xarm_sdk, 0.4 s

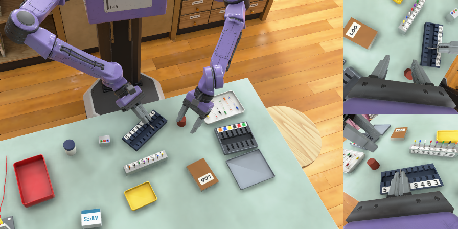R 585 -38 46, 69 46 -56, 55 -83 0, 4. L 660 96 79, 26 -42 -87, -85 -53 0, 60. Camera 1284 -251 1204, -50 23 -83, 28 95 9
right.set_servo_cartesian([585.3, -37.6, 45.7, -180.0, -55.9, 33.6])
right.set_gripper_position(33)
left.set_servo_cartesian([660.0, 96.4, 79.3, -179.9, -30.0, -58.3])
left.set_gripper_position(540)

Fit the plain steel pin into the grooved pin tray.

right.set_servo_cartesian([588.3, -37.1, 34.0, -180.0, -55.9, 33.6])
right.set_gripper_position(0)
left.set_servo_cartesian([660.0, 96.3, 79.3, -179.9, -30.0, -58.3])
